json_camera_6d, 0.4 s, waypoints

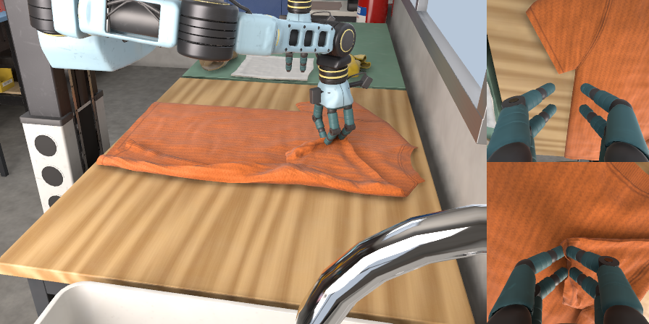R 200 -57 1066, 9 86 50, 35 44 -83, 0, tips 19 -9 128, 19 5 127, -19 8 129, -19 -7 128. L 139 -261 1266, 0 88 48, -10 47 -87, 36, tips 18 26 131, 19 -26 131, -19 -26 131, -19 26 131. Base. Camera 1335, -1 -88 -47
{"right": {"position": [0.200, -0.057, 1.066], "rotation": [0.933, -0.249, 0.261, 0.349, 0.439, -0.828], "gripper": 0.000, "thumb": [0.019, -0.009, 0.128], "index": [0.019, 0.005, 0.127], "middle": [-0.019, 0.008, 0.129], "ring": [-0.019, -0.007, 0.128]}, "left": {"position": [0.139, -0.261, 1.266], "rotation": [0.995, 0.053, -0.088, -0.102, 0.474, -0.875], "gripper": 0.036, "thumb": [0.018, 0.026, 0.131], "index": [0.019, -0.026, 0.131], "middle": [-0.019, -0.026, 0.131], "ring": [-0.019, 0.026, 0.131]}, "base": [0.000, 0.000, 0.000]}

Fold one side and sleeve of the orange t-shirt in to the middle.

{"right": {"position": [0.200, -0.060, 1.066], "rotation": [0.925, -0.323, 0.199, 0.333, 0.438, -0.835], "gripper": 0.000, "thumb": [0.018, 0.011, 0.117], "index": [0.019, -0.023, 0.108], "middle": [-0.019, -0.023, 0.107], "ring": [-0.019, 0.024, 0.107]}, "left": {"position": [0.063, -0.222, 1.205], "rotation": [0.983, 0.133, -0.128, -0.176, 0.469, -0.866], "gripper": 0.036, "thumb": [0.018, 0.026, 0.131], "index": [0.019, -0.026, 0.131], "middle": [-0.019, -0.025, 0.131], "ring": [-0.019, 0.025, 0.131]}, "base": [0.000, 0.000, 0.000]}
